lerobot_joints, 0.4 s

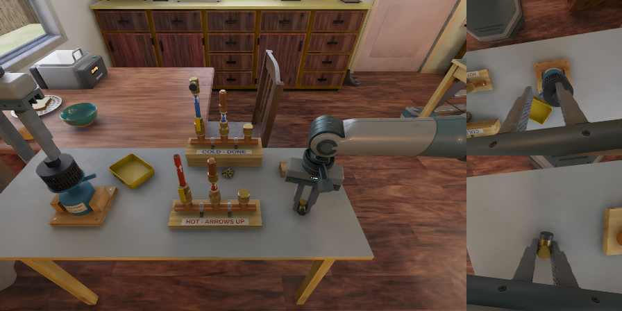R joints 88 43 -102 118 82 -79 89, 522 -199 24, 0 0 -100, 24 97 0, 24. L joints 109 69 -90 114 -76 103 -133, 497 410 258, 0 0 -100, 0 100 0, 45. Torso joints 618. Base. Head 0 43. Camera 138 1 588, 73 0 -69, 0 -100 0
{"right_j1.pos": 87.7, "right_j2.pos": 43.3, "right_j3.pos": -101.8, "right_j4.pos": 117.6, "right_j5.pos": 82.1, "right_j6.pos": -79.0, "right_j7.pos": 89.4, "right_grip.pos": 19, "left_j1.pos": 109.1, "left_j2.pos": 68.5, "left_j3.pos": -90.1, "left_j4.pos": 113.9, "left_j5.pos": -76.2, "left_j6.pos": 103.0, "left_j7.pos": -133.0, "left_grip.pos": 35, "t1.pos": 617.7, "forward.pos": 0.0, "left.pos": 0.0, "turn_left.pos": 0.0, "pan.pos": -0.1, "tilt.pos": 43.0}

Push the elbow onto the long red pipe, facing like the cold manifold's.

{"right_j1.pos": 94.6, "right_j2.pos": 39.9, "right_j3.pos": -97.4, "right_j4.pos": 118.7, "right_j5.pos": 90.8, "right_j6.pos": -84.3, "right_j7.pos": 90.7, "right_grip.pos": 0, "left_j1.pos": 109.2, "left_j2.pos": 68.5, "left_j3.pos": -90.0, "left_j4.pos": 113.9, "left_j5.pos": -76.2, "left_j6.pos": 103.1, "left_j7.pos": -133.1, "left_grip.pos": 35, "t1.pos": 616.9, "forward.pos": 0.0, "left.pos": 0.0, "turn_left.pos": 0.0, "pan.pos": -0.1, "tilt.pos": 43.0}
